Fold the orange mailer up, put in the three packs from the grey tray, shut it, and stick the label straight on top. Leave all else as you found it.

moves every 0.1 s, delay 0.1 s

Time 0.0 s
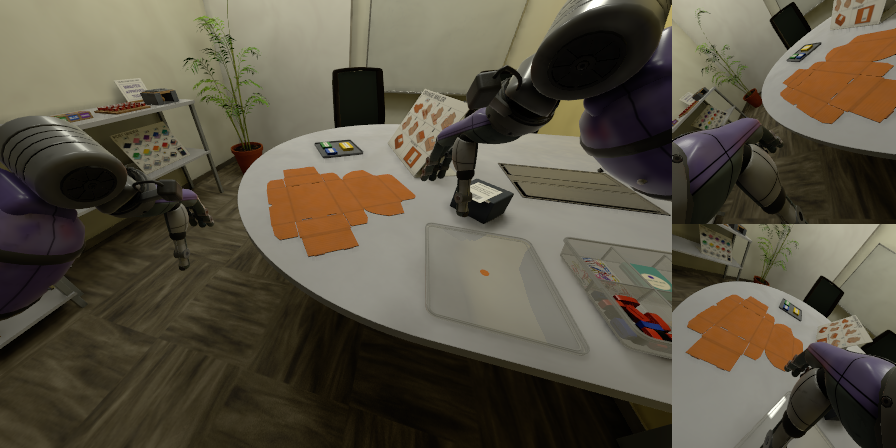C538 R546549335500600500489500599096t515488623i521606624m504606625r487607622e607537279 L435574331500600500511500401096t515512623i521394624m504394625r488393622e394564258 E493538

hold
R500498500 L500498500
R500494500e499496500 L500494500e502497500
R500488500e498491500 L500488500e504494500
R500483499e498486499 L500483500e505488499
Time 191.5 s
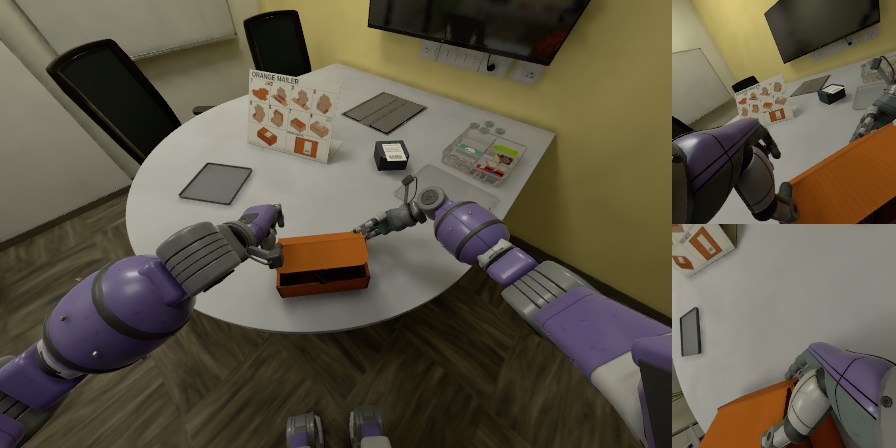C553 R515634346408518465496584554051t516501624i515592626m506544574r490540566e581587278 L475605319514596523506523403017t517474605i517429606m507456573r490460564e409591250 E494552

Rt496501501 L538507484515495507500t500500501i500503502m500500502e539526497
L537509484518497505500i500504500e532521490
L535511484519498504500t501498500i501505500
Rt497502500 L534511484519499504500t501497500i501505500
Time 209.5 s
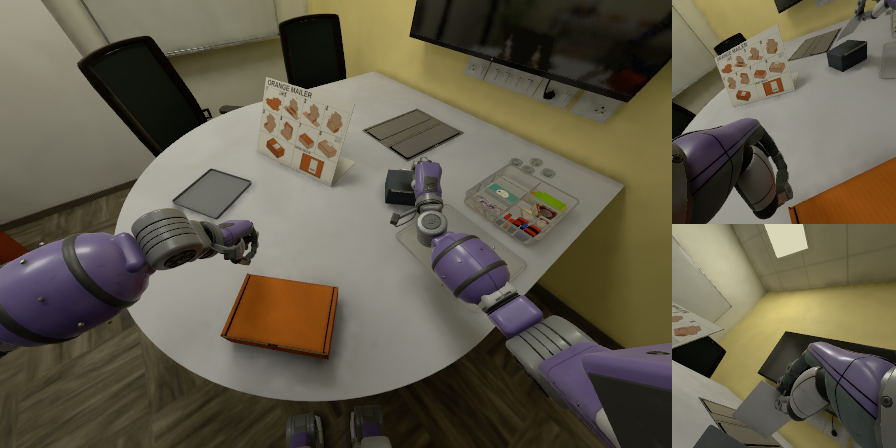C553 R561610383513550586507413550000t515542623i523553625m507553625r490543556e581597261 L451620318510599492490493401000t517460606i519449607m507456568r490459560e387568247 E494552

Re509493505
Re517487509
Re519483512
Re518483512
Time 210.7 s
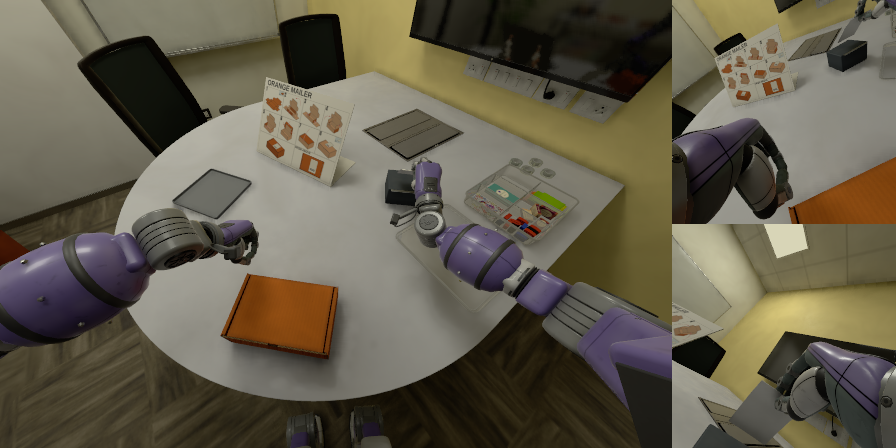C553 R561610383513550586507413549000t515542623i523553625m507553625r490543556e592586269 L451620318510599492490493401000t517460606i519449607m507456568r490459560e388568247 E494552

R466500473500496500500
R457501465500496500500e499509487
R458500466500496500500
R459500467500496500500
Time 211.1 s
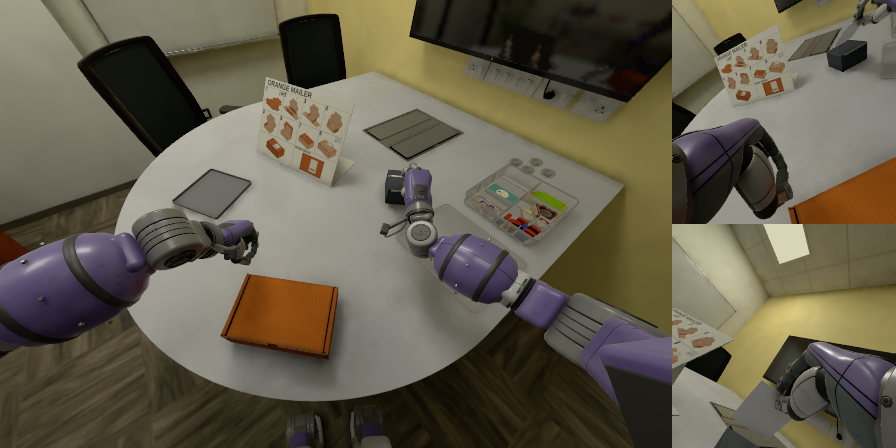C553 R550610375509550586505413550000t515542623i523553625m507553625r490543556e592588266 L451620318510599492490493401000t517460606i519449607m507456568r490459560e388568247 E494552

R458501467500495500500
R457500466500495500500
R458500466500496500500e489511492
R459500467500496500500
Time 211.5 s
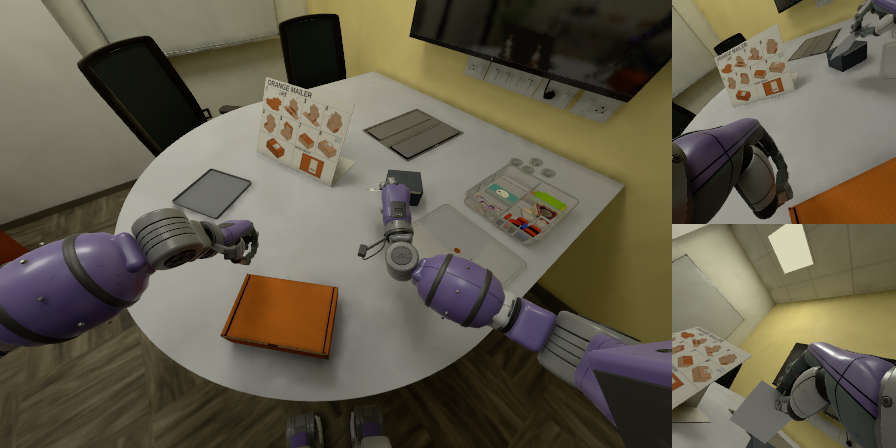C553 R530610359503550586502414550000t515542623i523553625m507553625r490543556e587594260 L451620318510599492490493401000t517460606i519449607m507456568r490459560e388568247 E494552

R459501468500496500500
R457501466500495500500
R457500466500495500500
R458501466500495500500e480512492
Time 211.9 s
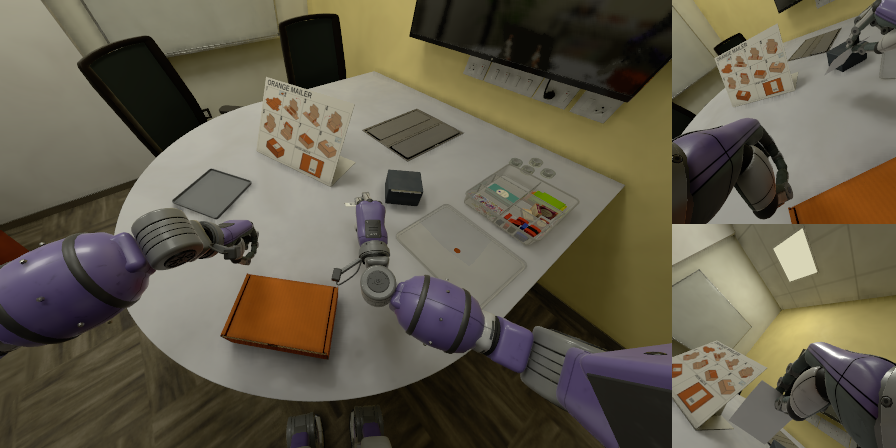C553 R513610345498550586499414550000t515542623i523553625m507553625r490543556e580600256 L451620318510599492490493401000t517460606i519449607m507456568r490459560e388568247 E494552

R459501467500496500500e479511493
R459500467500496500500e477511492
R461500470500496500500
R475500480
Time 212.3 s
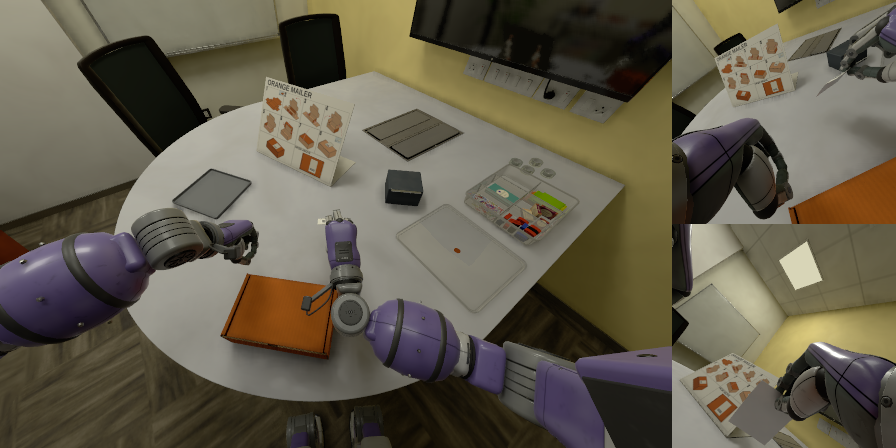C553 R495611331493550586496414550000t515542623i523553625m507553625r490543556e570604252 L451620318510599492490493401000t517460606i519449607m507456568r490459560e387568247 E494552

R491500493
R499500499500499501500
hold
hold
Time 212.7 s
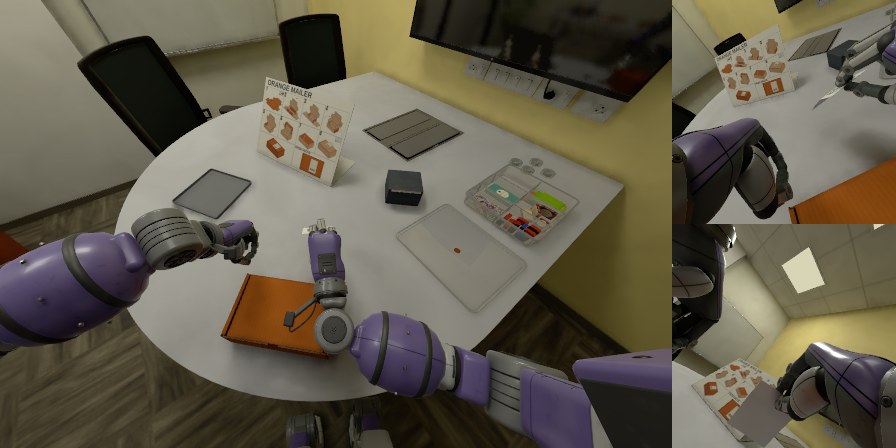C553 R491611328491550586495413550000t515542623i523553625m507553625r490543556e569605252 L451620318510599492490493401000t517460606i519449607m507456568r490459560e387568247 E494552

hold
B496503497
B491509492
B484516487
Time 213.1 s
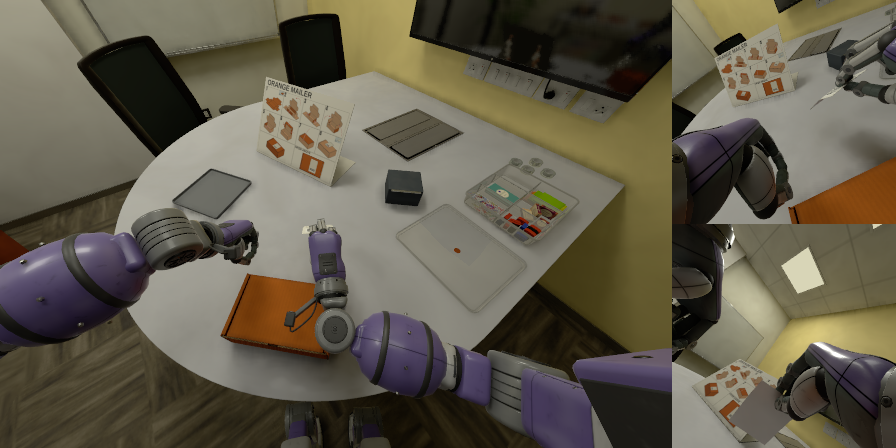C553 R491611328491550586495414550000t515542623i523553625m507553625r490543556e568605250 L451620318510599492490493401000t517460606i519449607m507456568r490459560e387568246 E494552

B477522482
B471527477
B467532473
B464535471
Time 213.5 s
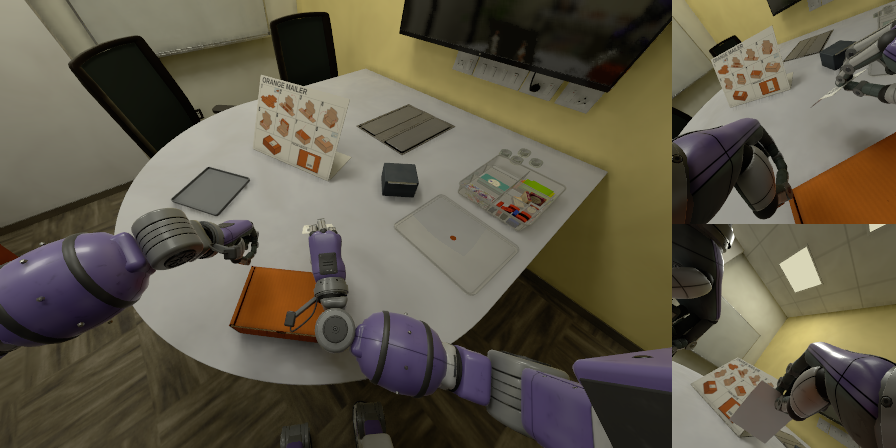C553 R491611328491550586495413550000t515542623i523553625m507553625r490543556e568605249 L451620318510599492490493401000t517460606i519449607m507456568r490459560e386568246 E494552

B462537468
B461538467
B461537468
B462537470
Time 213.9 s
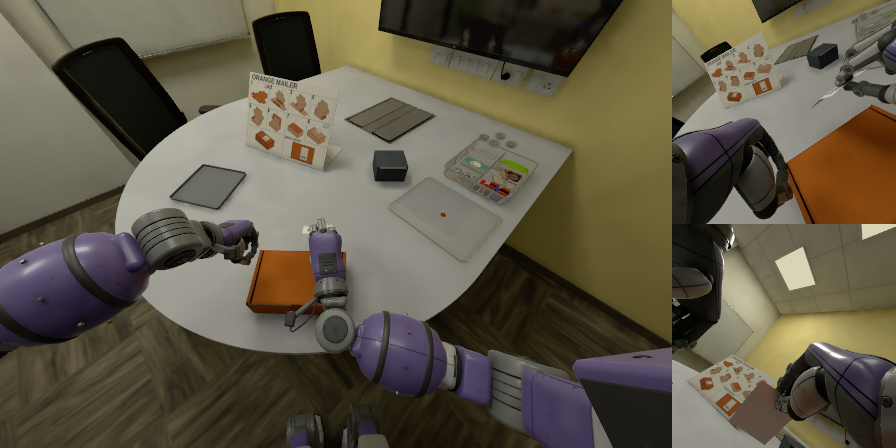C553 R491611328491550586495413550000t515542623i523553625m507553625r490543556e568605249 L451620318510599492490493401000t517460606i519449607m507456568r490459560e386568246 E494552

B466533472
B470530475
B474525478
B480519483
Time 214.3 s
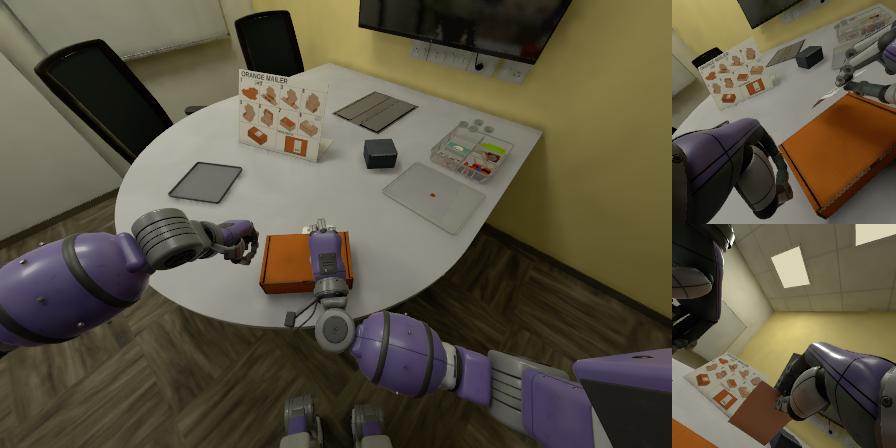C553 R491610328491550586495413550000t515542623i523553625m507553625r490543556e569605252 L451620318510599492490493401000t517460606i519449607m507456568r490459560e388568247 E494552

B486513489
B493507495
hold
R501501502
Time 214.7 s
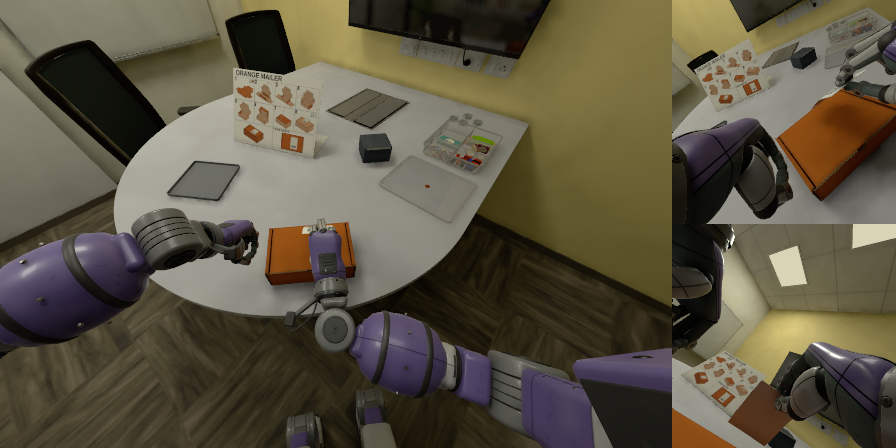C552 R491610328491550586495413550000t515542623i523553625m507553625r490543556e569605252 L451620318510599492490493401000t517460606i519449607m507456568r490459560e388568247 E494552

hold
hold
hold
hold
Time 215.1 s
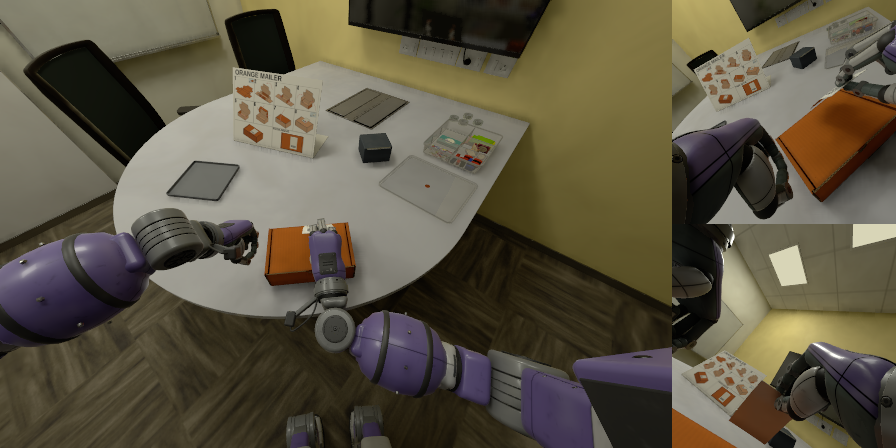C553 R491611328491550586495413550000t515542623i523553625m507553625r490543556e569605252 L451620318510599492490493401000t517460606i519449607m507456568r490459560e388568247 E494552

hold
R497509504500499500500 L503502509500507499500
R494518507 L506504518500514497500
R494522505500499500500 L508505523500518496500
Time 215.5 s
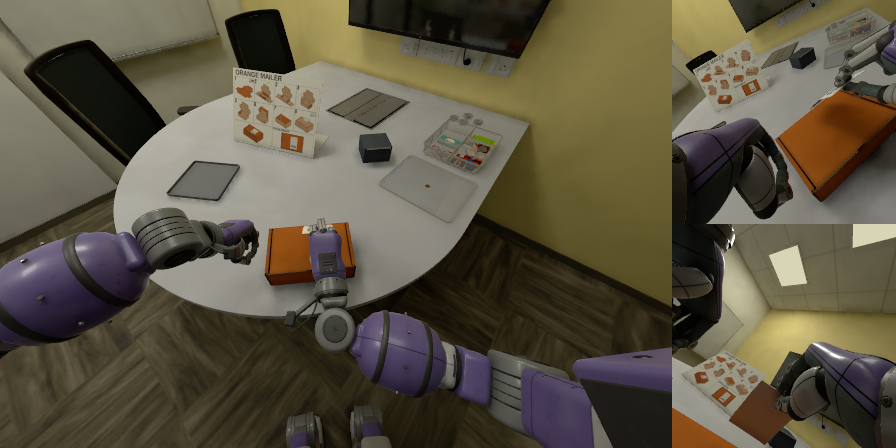C553 R490612329491550586495413550000t515542623i523553625m507553625r490543556e569605252 L452621319510599492487493401000t517460606i519449607m507456568r490459560e388568248 E494552

R498520499 L508505522500518496500
R501519493 L508505522500517496500
R501519491 L508504522500517496500
R501520491 L508505522500518496500
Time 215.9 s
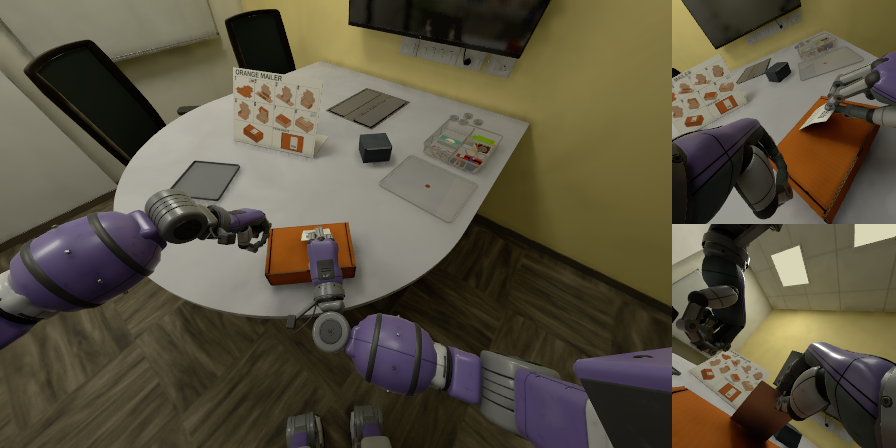C553 R489620329490550586495413550000t515542623i523553625m507553625r490543556e567606251 L455623328513598488462494408000t517460606i519449607m507456568r490459560e391569254 E494552

R501519492 L508505523500518497500
R501512495 L508505523501517497500
Rt499508497 L508504522501517496500
R500501500 L508505522500518496500
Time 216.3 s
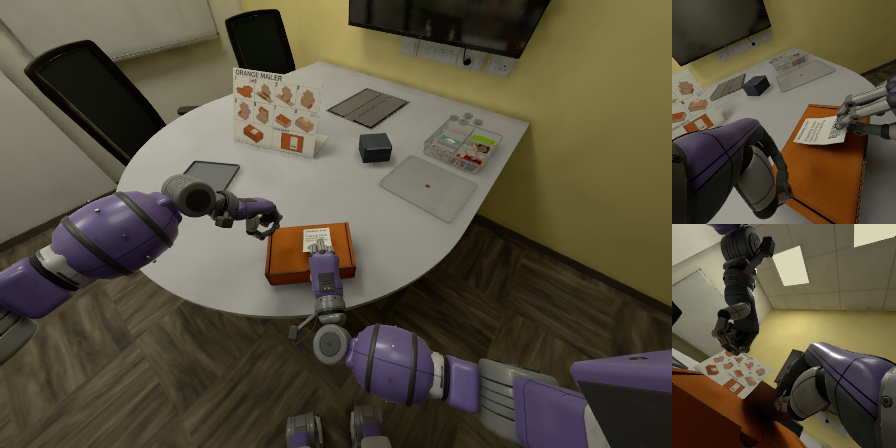C553 R490627326490550586495413550000t515542623i523553625m507553625r490543556e566606249 L459625339515598484438497422000t517460606i519449607m507456568r490459560e400570266 E494552

L510505521500517497500
L521507515501511498500
L533509507
L540511502e520506512
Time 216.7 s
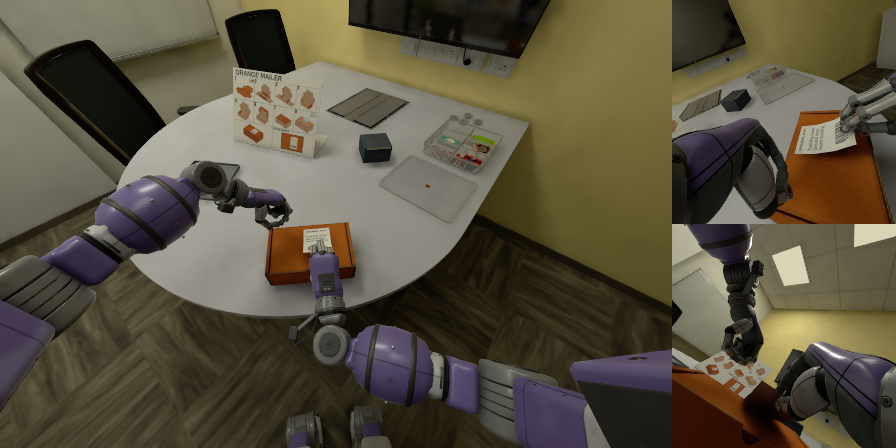C553 R490628326490550586495413550000t515542623i523553625m507553625r490543556e566606249 L466627346516597481424500435000t517460606i519449607m507456568r490459560e410573274 E494552

L540510502e521505512
L540510503e523505512
L538511503e524506511
L525513502
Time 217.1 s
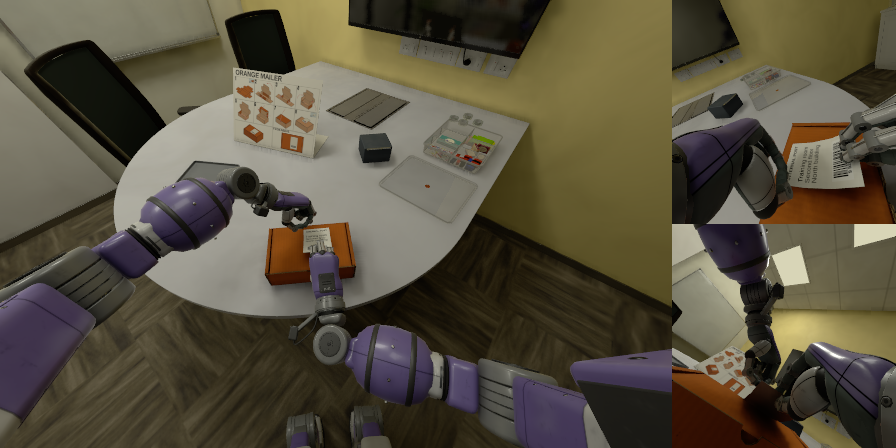C553 R490628326490550586495413550000t515542623i523553625m507553625r490543556e566606249 L483632347516597481424500435000t517460606i519449607m507456568r490459560e419575279 E494552

L509515501
L500515500
R500500500499500499500 L499515500
R500500501493500499500 L499511500
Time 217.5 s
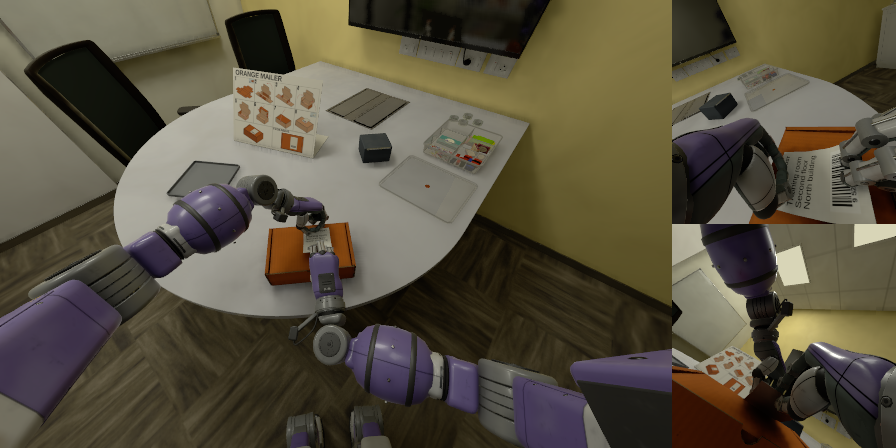C553 R490628326490550586495413550000t515542623i523553625m507553625r490543556e566606249 L487638347516597482424500435000t517460606i519449607m507456568r490459560e423577280 E494552

R500500502487500498500e505499500 L500506500t501498500
R500501502484500498500 L499506499t501495499i501504499
R500501502483500498500 L499507499t501493497i501507497m500500498r500499499
R500501502483500498500 Lm500500497r500499498
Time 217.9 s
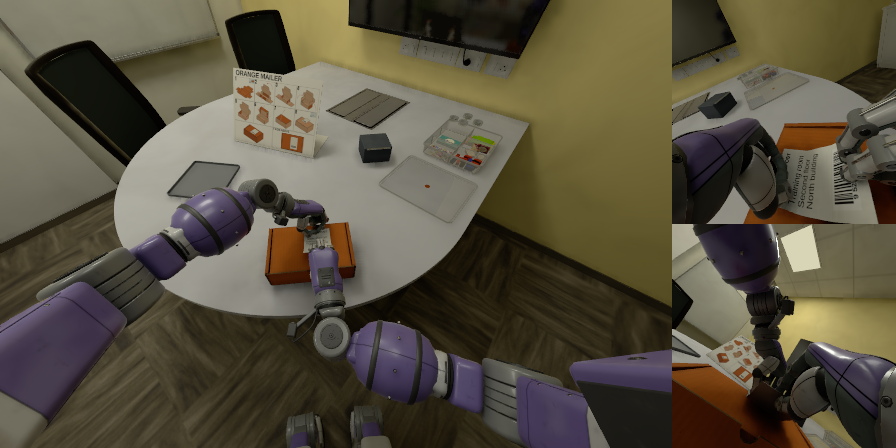C553 R490629326492565576493424564000t514542623i523553625m507553625r490543556e567606249 L487639348516597482424501435000t518460605i520449607m507456568r490459560e423578280 E494552

R500500502483500498500 Lr500499497
R499500503483500498500 Lt501492497m500500497
R499500503483500498500e497499511 Lm500499498r500499498
R500501503483500498500 Lm500499498
